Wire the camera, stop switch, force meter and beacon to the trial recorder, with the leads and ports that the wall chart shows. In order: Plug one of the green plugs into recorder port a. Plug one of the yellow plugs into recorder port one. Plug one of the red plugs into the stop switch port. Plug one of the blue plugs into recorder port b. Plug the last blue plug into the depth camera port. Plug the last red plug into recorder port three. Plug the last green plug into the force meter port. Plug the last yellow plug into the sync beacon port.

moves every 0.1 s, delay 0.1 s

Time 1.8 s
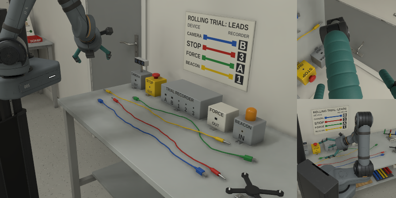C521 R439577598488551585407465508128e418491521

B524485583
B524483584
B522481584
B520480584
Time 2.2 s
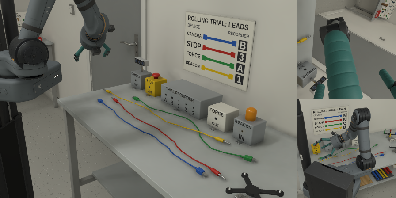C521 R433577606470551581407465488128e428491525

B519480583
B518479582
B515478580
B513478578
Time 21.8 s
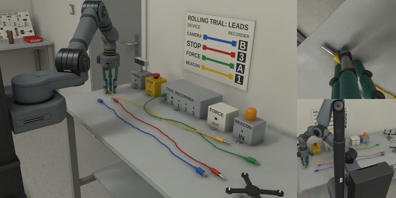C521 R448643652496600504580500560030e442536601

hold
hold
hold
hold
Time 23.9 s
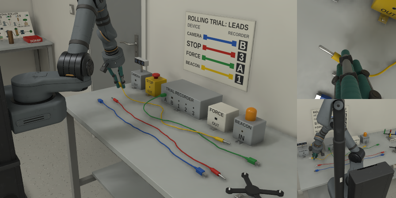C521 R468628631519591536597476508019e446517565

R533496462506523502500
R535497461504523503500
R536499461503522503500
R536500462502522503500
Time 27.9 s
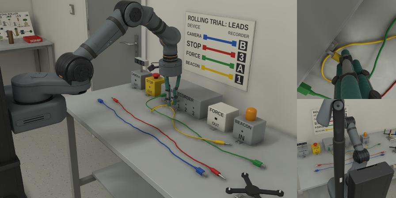C521 R525634590504600503543501410019e482532555

hold
R505501503
R509501506501500499500
R512501508501500498500
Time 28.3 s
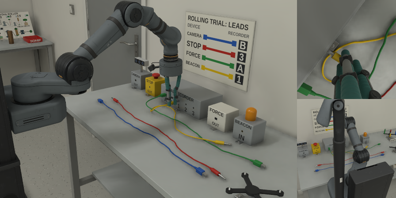C521 R527634591504600503543501410019e483533556

R511501508
R513500509501500498500
R515501510
R514501509
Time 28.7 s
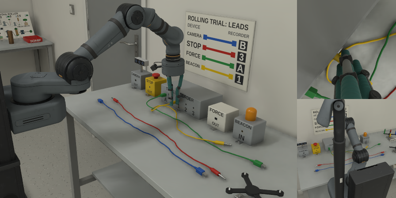C521 R529634593504600503542501409019e484536558

R513501508
hold
R511501506
R508501504
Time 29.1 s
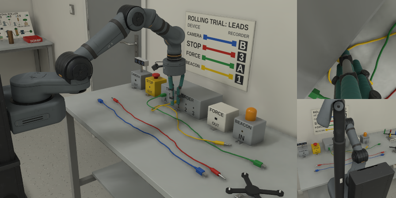C521 R529634593504600503543501410019e485537558

R505500502501500498500
R502500501
R501500499500500499500
R500500499
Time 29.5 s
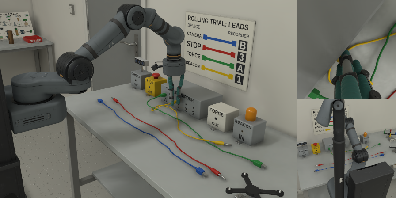C521 R529634593504600503543501410019e484535558

hold
hold
R501500500
R501500500500500500510
R502500500
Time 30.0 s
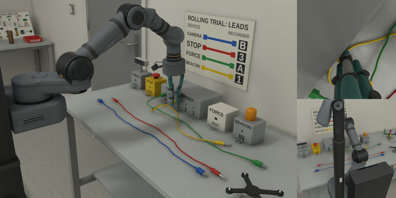C521 R530634593504600503543501410021e484535558

hold
hold
R499499500
R497494499
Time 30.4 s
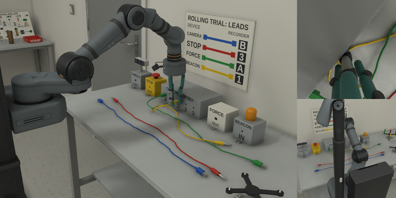C521 R530634593505600503543501410029e484536558

R495489498500499500500
R487483498501496498500
R478480499503492494500
R470482503506486487500
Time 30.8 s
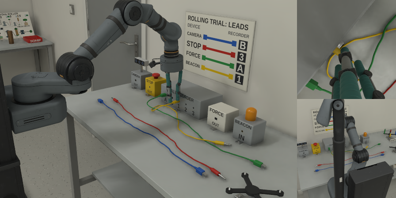C521 R525627593509599506548501412029e478527554

R466486507508481482503
R461490513507478482500
R458494517505477484506
R454498521503476487500e468491490
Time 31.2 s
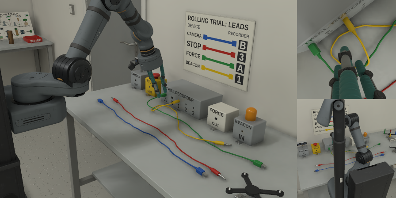C521 R508622597531592522572492431035e459515545

R450500523501476491500
R449502523498475495500
R450504525495474497500
R452506528494473498500
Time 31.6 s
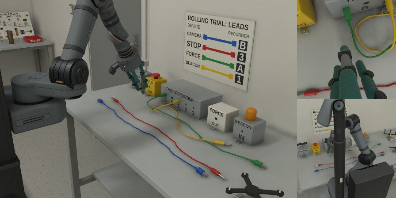C521 R487622607531589532591482463035e449514545

R454507527493473498503
R460507522491475501500
R466507519489477503500
R472508517486478505500
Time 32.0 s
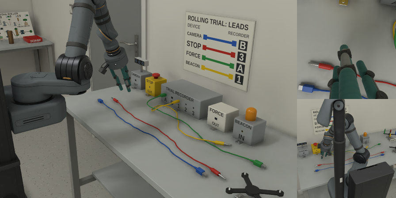C521 R469625618519593530598480502038e445512557

R476508513484479506500
R479507510485480508500
R485507507486482508500
R491507504489485507500
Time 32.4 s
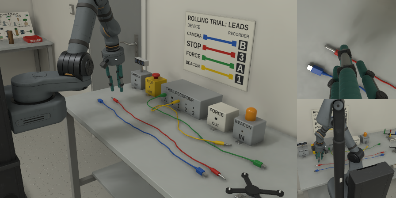C521 R460628622502599511594494533038e447516571

R495506502493489504500
R498504500497494502500
hold
R500501500
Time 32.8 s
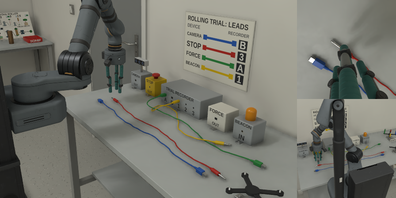C521 R459630623497600504590501543038e448519575

hold
hold
R502507497
R505515494
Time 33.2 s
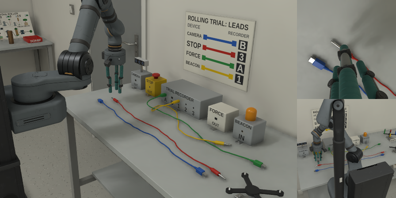C521 R459631622497600504590501543038e448520575

R505519494
R504519495500499500500
R502518497
R501516499500500500492
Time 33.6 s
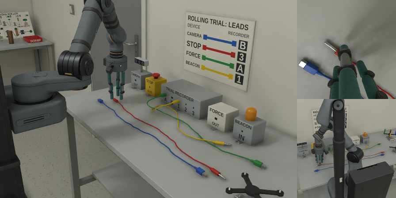C521 R461640620497600504590501544038e451523578

R500512500
R500507500
R500503500
hold
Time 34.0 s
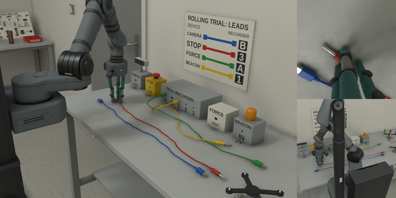C521 R461643620497600504590501544030e451525580

hold
R500501500500500500480
hold
hold
R500501500
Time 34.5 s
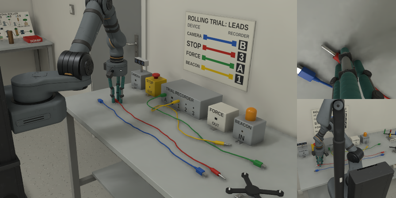C521 R461643620497600504590501544021e451525580

hold
hold
hold
hold
